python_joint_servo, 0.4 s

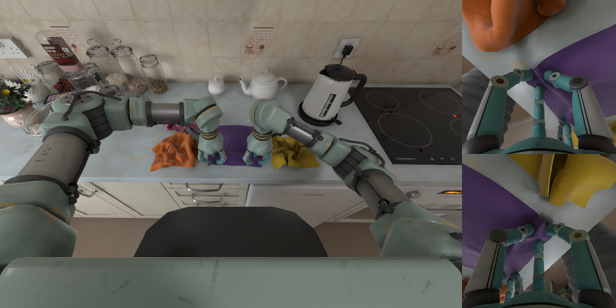R joints 54 24 -62 103 110 -135 -62, 463 -99 925, 0 0 -100, -100 2 0, 25, tips 0 -19 147, 17 10 146, -19 11 147. L joints 79 23 -98 100 -131 95 49, 467 69 925, 0 0 -100, 100 -2 0, 24, tips 0 18 147, 17 -10 147, -19 -11 147. Torso joints 466. Base. Head 0 55. Camera 97 0 1490, 57 0 -82, 0 -100 0
right.servo_j([0.940, 0.410, -1.085, 1.796, 1.911, -2.357, -1.077])
right.gripper.move(0.025)
right.move_thumb(0.000, -0.019, 0.147)
right.move_index(0.017, 0.010, 0.146)
right.move_middle(-0.019, 0.011, 0.147)
left.servo_j([1.380, 0.398, -1.717, 1.740, -2.285, 1.655, 0.857])
left.gripper.move(0.024)
left.move_thumb(0.000, 0.018, 0.147)
left.move_index(0.017, -0.010, 0.147)
left.move_middle(-0.019, -0.011, 0.147)
torso.move(0.466)
base.move(0.000, 0.000, 0.000)
head.move(0.000, 0.961)

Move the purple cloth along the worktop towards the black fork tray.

right.servo_j([0.936, 0.402, -1.087, 1.788, 1.901, -2.356, -1.080])
right.gripper.move(0.012)
right.move_thumb(0.000, -0.011, 0.146)
right.move_index(0.012, 0.007, 0.146)
right.move_middle(-0.014, 0.008, 0.147)
left.servo_j([1.375, 0.390, -1.720, 1.730, -2.288, 1.653, 0.858])
left.gripper.move(0.010)
left.move_thumb(0.000, 0.009, 0.147)
left.move_index(0.011, -0.007, 0.147)
left.move_middle(-0.014, -0.008, 0.147)
head.move(0.002, 0.959)
